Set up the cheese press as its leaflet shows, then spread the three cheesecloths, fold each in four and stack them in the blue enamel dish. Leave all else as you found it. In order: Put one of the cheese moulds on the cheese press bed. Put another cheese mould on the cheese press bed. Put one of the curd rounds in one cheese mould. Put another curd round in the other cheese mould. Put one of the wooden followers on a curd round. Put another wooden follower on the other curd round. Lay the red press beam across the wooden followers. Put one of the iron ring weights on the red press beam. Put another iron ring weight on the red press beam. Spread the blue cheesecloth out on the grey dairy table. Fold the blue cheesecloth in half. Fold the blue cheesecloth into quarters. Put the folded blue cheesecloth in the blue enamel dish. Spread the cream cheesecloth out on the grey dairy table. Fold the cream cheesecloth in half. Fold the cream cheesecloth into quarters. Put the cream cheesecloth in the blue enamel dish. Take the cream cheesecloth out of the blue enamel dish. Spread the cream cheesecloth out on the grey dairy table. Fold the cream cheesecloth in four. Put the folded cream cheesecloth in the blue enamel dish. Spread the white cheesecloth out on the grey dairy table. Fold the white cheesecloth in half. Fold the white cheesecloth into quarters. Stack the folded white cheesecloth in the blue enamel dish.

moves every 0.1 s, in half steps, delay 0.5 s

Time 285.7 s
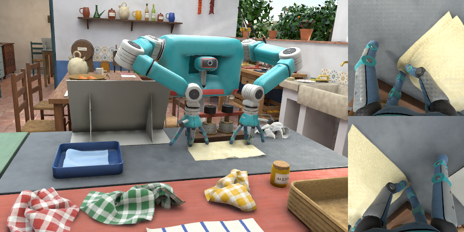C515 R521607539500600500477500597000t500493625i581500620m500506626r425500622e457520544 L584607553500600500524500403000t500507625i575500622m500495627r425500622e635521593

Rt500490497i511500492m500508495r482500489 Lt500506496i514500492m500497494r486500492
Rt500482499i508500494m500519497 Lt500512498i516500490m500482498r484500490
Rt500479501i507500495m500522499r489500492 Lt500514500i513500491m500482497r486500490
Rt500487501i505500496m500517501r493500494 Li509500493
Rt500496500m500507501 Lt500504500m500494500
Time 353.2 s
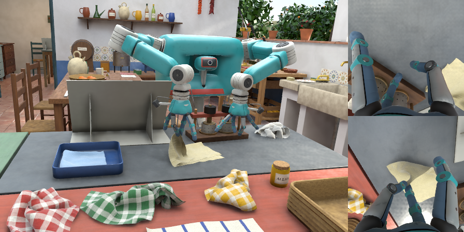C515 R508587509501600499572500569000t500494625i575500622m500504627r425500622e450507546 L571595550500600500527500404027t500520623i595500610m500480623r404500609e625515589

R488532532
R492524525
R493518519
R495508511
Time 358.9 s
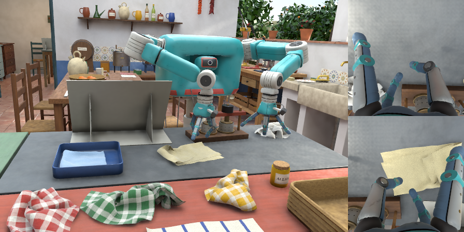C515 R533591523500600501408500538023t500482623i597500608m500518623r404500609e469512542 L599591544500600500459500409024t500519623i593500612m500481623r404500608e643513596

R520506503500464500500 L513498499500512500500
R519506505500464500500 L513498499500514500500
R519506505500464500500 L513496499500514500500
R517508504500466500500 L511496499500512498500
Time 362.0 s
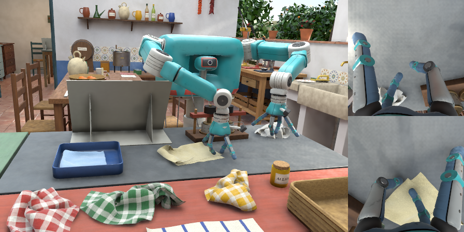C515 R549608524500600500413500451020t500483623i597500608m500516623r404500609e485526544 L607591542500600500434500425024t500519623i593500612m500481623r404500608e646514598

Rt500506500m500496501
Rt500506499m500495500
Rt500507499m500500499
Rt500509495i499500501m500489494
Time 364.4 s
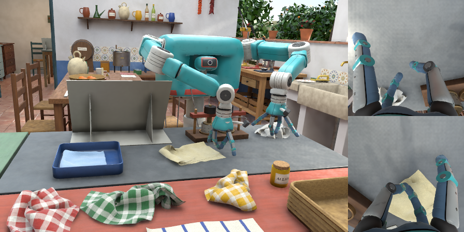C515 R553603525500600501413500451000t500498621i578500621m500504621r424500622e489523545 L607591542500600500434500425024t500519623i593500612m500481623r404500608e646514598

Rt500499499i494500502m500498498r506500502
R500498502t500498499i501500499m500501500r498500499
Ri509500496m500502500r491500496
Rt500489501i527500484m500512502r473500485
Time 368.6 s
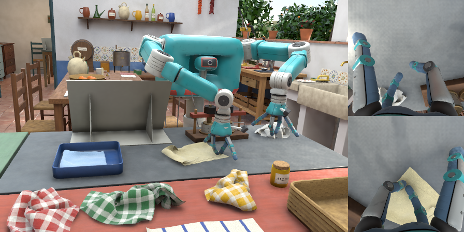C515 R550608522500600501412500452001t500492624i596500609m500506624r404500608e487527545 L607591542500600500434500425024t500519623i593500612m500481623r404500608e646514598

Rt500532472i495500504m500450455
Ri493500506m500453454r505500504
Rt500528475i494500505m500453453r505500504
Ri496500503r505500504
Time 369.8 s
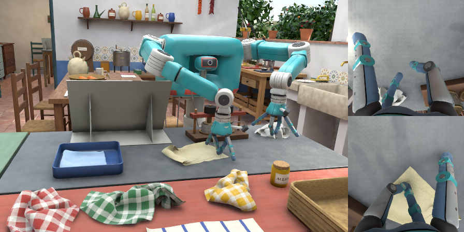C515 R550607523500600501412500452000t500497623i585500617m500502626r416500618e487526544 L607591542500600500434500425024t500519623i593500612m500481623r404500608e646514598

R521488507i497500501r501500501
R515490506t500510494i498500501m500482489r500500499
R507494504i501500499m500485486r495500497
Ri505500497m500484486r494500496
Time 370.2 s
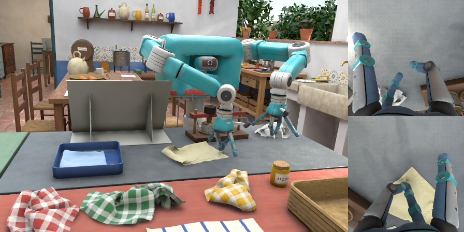C515 R553602523500600501412500452000t500497623i581500620m500502626r421500621e489523544 L607591542500600500434500425024t500519623i593500612m500481623r404500608e646514598

Rt500513492i502500499m500479482r497500498
Rt500513491i494500503m500476481r506500503
Rt500508494i494500503m500481486r506500503
Rt500502498i494500503m500488492r506500503
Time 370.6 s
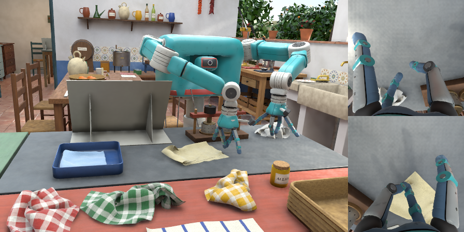C515 R557601524500600501412500452000t500497623i579500620m500504627r422500621e492522545 L607591542500600500434500425024t500519623i593500612m500481623r404500608e646514598

Rt500497500i495500502m500494496r505500502
Ri501500500r499500500
R496498501t500496500i505500498m500497497r495500498
R490496500t500488501i512500494m500508499r486500493
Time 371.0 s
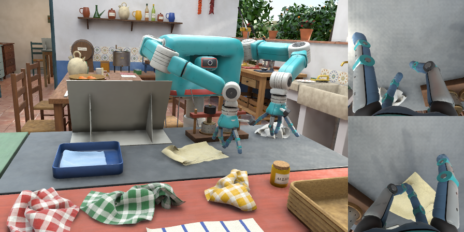C515 R557601524500600501412500452000t500500621i577500621m500507625r423500621e492522545 L607591542500600500434500425024t500519623i593500612m500481623r404500608e646514598

R484496500498498500500t500480502i517500489m500517500r486500492
R480498499498496500500t500481501i515500489m500518500r489500493
R478500499500496500500t500489500i511500492r494500495
R476502498502496500500t500496500i506500495m500506500r496500496
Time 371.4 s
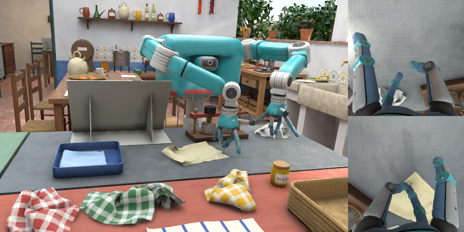C515 R556601524500600501412500452000t500496621i577500622m500506624r423500622e491522545 L607591542500600500434500425024t500519623i593500612m500481623r404500608e646514598

R477502501500496500500r496500497
R480504499t500501501
R485504501500498500500
R488502499m500499500r497500497
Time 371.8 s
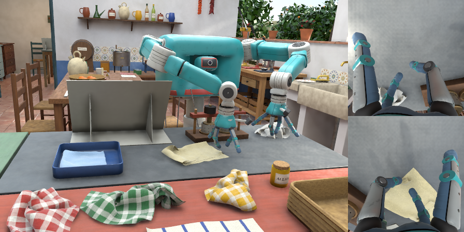C515 R552601524500600500413500450031t500477622i593500611m500522623r410500614e487522544 L607591542500600500434500425024t500519623i593500612m500481623r404500608e646514598

R494500501r497500497
Rt500501500r497500497
Rr498500498
R500498502
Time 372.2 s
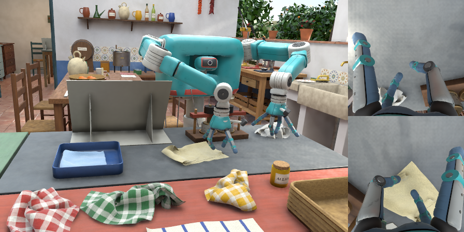C515 R548602523500600500414500448033t500477623i596500609m500524624r408500612e484522543 L607591542500600500434500425024t500519623i593500612m500481623r404500608e646514598

Rr498500498
R500506502r498500498
R500514502
R500522502r497500497
R500522502
R500514502
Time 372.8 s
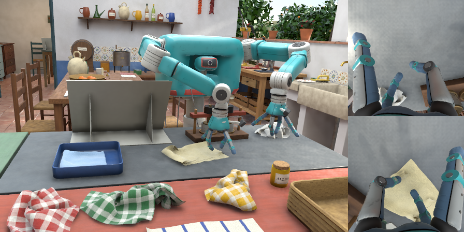C515 R547603523500600500414500448031t500478623i596500609m500523623r409500613e483522543 L607591542500600500434500425024t500519623i593500612m500481623r404500608e646514598

R500504502
hold
hold
hold
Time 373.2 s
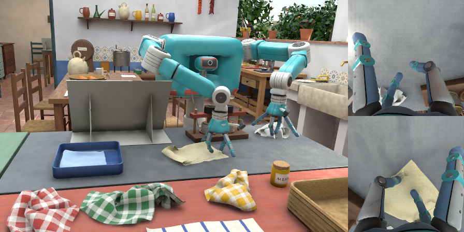C515 R547607523500600500414500448031t500478623i596500609m500523623r410500614e484525544 L607591542500600500434500425024t500519623i593500612m500481623r404500608e646514598

Rt500505500m500495500r493500494
hold
Rt500505500m500495500r494500495
Rt500505500m500495500
Rt500505500m500495500
Rt500505500m500495500
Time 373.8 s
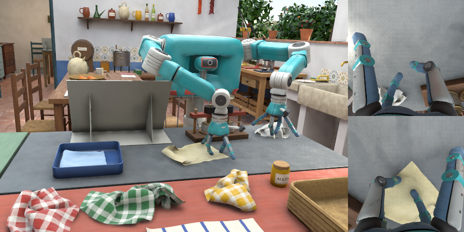C515 R547608523500600500414500448029t500479623i596500609m500522623r410500613e484525544 L607591542500600500434500425024t500519623i593500612m500481623r404500608e646514598

Rt500505500m500495500
Rt500505500m500494500
Rt500505500m500494500
Rt500506499m500498499
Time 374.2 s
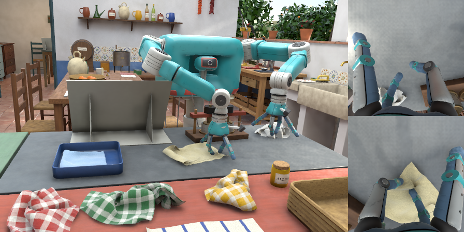C515 R547608523500600500414500448017t500485623i596500609m500516623r404500609e484525544 L607591542500600500434500425024t500519623i593500612m500481623r404500608e646514598

Rt500509495i499500500m500486493
Rt500519487i497500503m500471480r503500502
Rt500525479i495500504m500463467r505500505
Rt500525479i495500504m500464466r505500504
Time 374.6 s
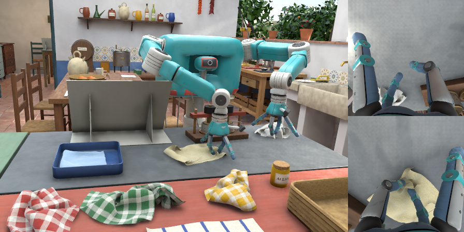C515 R547608523500600500414500448010t500489624i596500609m500513624r404500609e484525544 L607591542500600500434500425024t500519623i593500612m500481623r404500608e646514598

Ri495500504r505500504
Ri495500504r505500504
Ri494500504r505500504
Ri494500504r506500504
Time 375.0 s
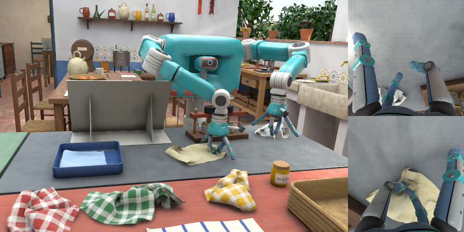C515 R547608523500600500414500448000t500495621i594500611m500508622r407500611e484526544 L607591542500600500434500425024t500519623i593500612m500481623r404500608e646514598

Ri494500504
Ri494500503
Ri495500503r504500502
R500490502r504500502
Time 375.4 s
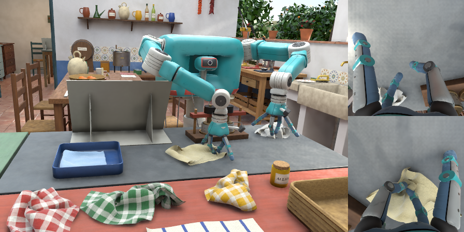C515 R547608523500600500414500448000t500495621i588500615m500508622r412500615e484526544 L607591542500600500434500425024t500519623i593500612m500481623r404500608e646514598

R501482502i496500502r504500502
R508472502i498500501r504500502
R511468505r504500502
R519472507i499500500
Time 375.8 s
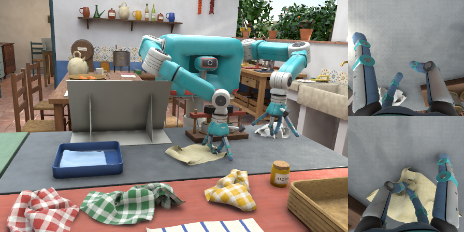C515 R547608523500600500414500448000t500495621i580500620m500508622r417500618e484526544 L607591542500600500434500425024t500519623i593500612m500481623r404500608e646514598

R522480510500502500500r503500501
R520488509i498500500
R515490506i498500501
hold
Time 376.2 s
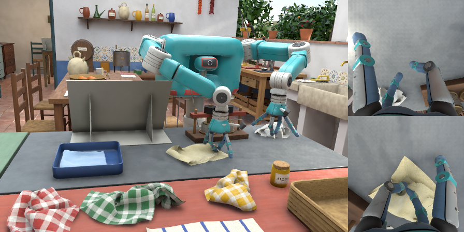C515 R549604524500600500414500448000t500495621i578500621m500508622r422500621e484523544 L607591542500600500434500425024t500519623i593500612m500481623r404500608e646514598

R501496502
hold
hold
hold
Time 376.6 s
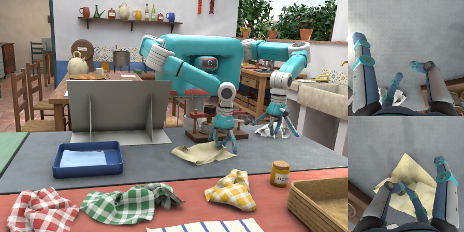C515 R553601525500600500414500449000t500495621i576500621m500508622r425500622e488522544 L607591542500600500434500425024t500519623i593500612m500481623r404500608e646514598

R493486502500502500500
R487474503500504500500
R477464503500504500500
R468462504500504500500
R458466502500506500500
R450476502500508500500
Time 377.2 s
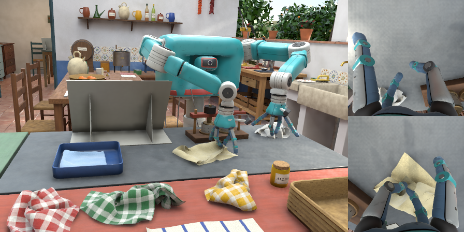C515 R553601525500600501414500449000t500495621i575500622m500508622r425500622e487521544 L607591542500600500434500425024t500519623i593500612m500481623r404500608e646514598

R448486504500510500500
R446492503500510500500
R446496503500508500500
R446496503500508502500
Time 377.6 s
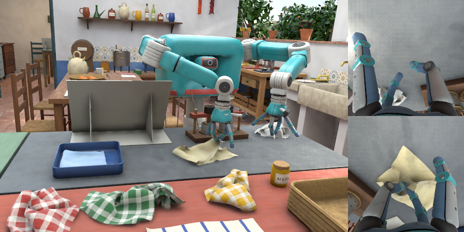C515 R548594525500600500412500452000t500495621i575500622m500508622r425500622e480516543 L607591542500600500434500425024t500519623i593500612m500481623r404500608e646514598

R450494502500506502500
R456494502502506500500
R466496504502506500500
R477496503500504500500
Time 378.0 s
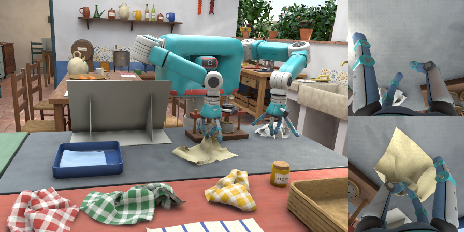C515 R536592526500600500409500458000t500495621i575500622m500508622r425500622e468513542 L607591542500600500434500425024t500519623i593500612m500481623r404500608e646514598

R487498503
hold
hold
hold
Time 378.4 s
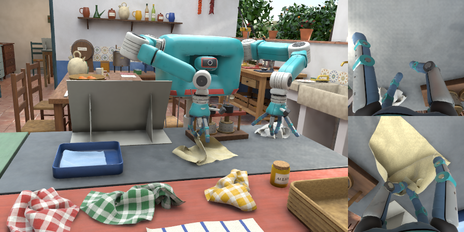C515 R526591526500600501407500463000t500495621i575500622m500508622r425500622e460512543 L607591542500600500434500425024t500519623i593500612m500481623r404500608e646514598

hold
L484498496500502500500t500501500m500499500
L468500488498504500500
L451500482498506500500
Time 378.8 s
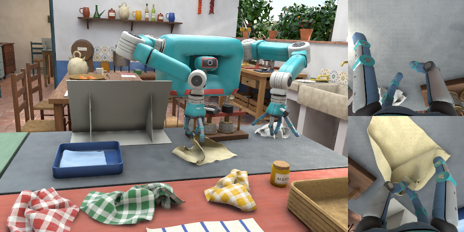C515 R524591526500600500407500463000t500495621i575500622m500508622r425500622e459512543 L607591542500600500434500425024t500519623i593500612m500481623r404500608e646514598

L442500477498508500500t500501500
L437500478498510500500
L436502476498508500500
R500496502 L436502476498508500500
L436502476498508500500
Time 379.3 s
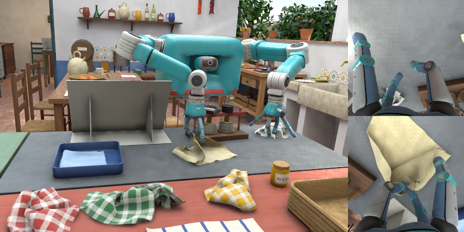C515 R524591526500600500407500463000t500495621i575500622m500508622r425500622e459512543 L601592539500600499432500427026t500520623i593500612m500480623r404500608e641515596

L437502478496510499500
L437504478496512499500
L439510479496510499500
L441516479496504499500
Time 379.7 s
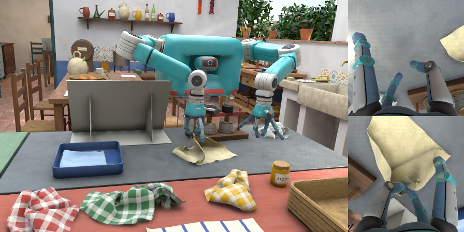C515 R524591526500600500407500463000t500495621i575500622m500508622r425500622e459512543 L588593534500600499427499431027t500520623i593500612m500480623r404500608e629518590

L447522481496502499500
L454524485496504499500
L466520489496504499500
L477514492496502499500
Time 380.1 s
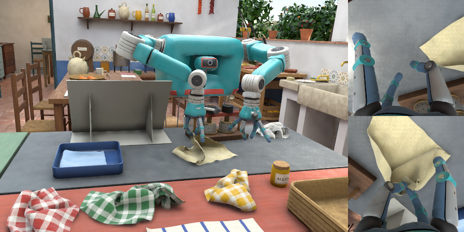C515 R524591526500600500407500463000t500495621i575500622m500508622r425500622e459511543 L574594529501600496422498437027t500520623i593500612m500480623r404500608e615521587

L489506495
hold
hold
hold
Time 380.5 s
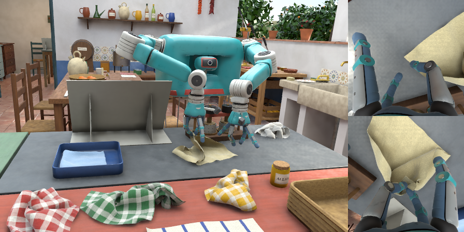C515 R524591526500600500407500463000t500495621i575500622m500508622r425500622e459511543 L564600525501600494421498439027t500520623i593500612m500480623r404500608e602526587

L498502501
L494508501
L491516502498500500500
L491520502
L493522502
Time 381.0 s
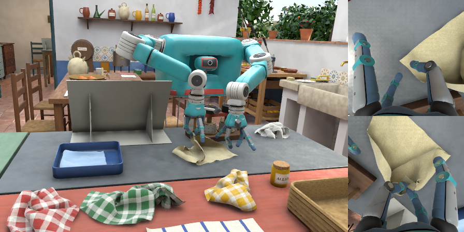C515 R524591526500600500407500463000t500495621i575500622m500508622r425500622e459511543 L563601524502600493421497439027t500520623i593500612m500480623r404500608e600527587

L498518501
L500514502
L500510502
hold
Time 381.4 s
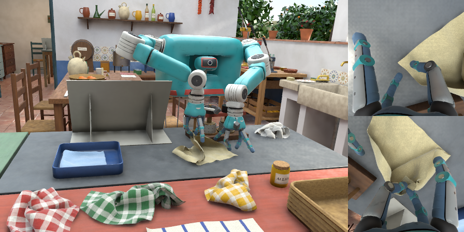C515 R524591526500600500407500463000t500495621i575500622m500508622r425500622e459512543 L562604524502600492421497439027t500520623i593500612m500480623r404500608e597530588

hold
hold
Lt500495500m500504500
Lt500494500m500505500
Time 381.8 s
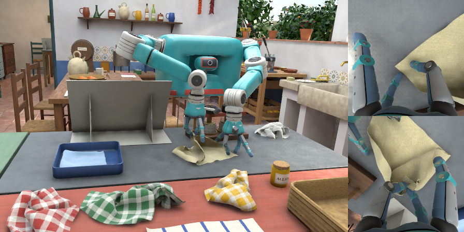C515 R524591526500600500407500463000t500495621i575500622m500508622r425500622e459512543 L561608524502600492421497439026t500520623i593500612m500480623r404500608e595533588

Lt500494500
Lt500494500m500505500
Lt500494500m500505500
Lt500494500m500505500
Lt500494500m500505500
Lt500494500m500505500
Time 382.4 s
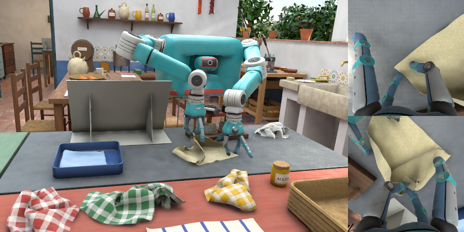C515 R524591526500600500407500463000t500495621i575500622m500508622r425500622e459512543 L561608524502600492421497439019t500516624i593500612m500483623r404500608e594533588

Lt500494500m500505500
Lt500494500m500506500
Lt500494499m500506499
Lt500498499m500509501
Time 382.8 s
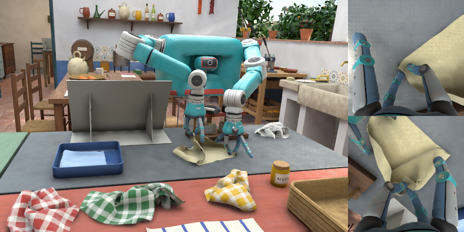C515 R524591526500600500407500463000t500495621i575500622m500508622r425500622e459512543 L561608524502600492421497439007t500509624i593500612m500488623r404500608e594533588

Lt500485491i502500498m500520488r502500502
Lt500472480i500500499m500534471r505500504
Lt500464470i497500502m500541453
Li496500503r505500504
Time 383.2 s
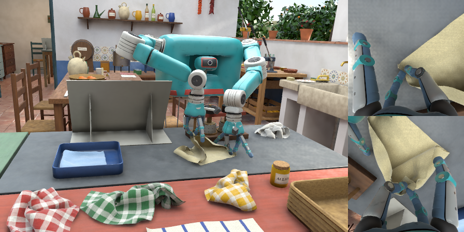C515 R524591526500600500407500463000t500495621i575500622m500508622r425500622e459511543 L561608524502600492421497439000t500504625i593500612m500491625r404500608e595532588

Li497500502m500543455r505500504
Lt500468472i498500501m500543456r505500504
Lr506500504
Li501500499r506500504
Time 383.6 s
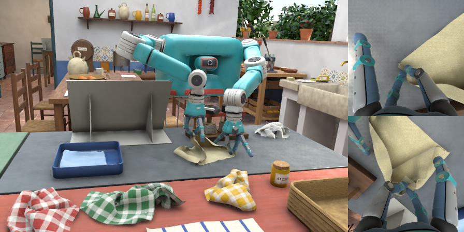C515 R524591526500600500407500463000t500495621i575500622m500508622r425500622e459512543 L561608524502600492421497439000t500503625i591500613m500492626r406500611e595532588

Lr506500504
L500494502i503500498r506500503
L500484502
L503470503500498500500
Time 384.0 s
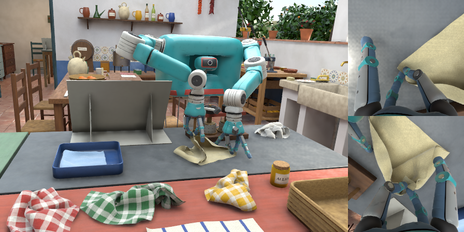C515 R524591526500600500407500463000t500495621i575500622m500508622r425500622e459512543 L561608524502600492421497439000t500500623i583500619m500492625r412500615e595532588

L507462504502496500500r504500502
L512458503502492500500r504500502
L517460506500488502500
L521464505500486502500
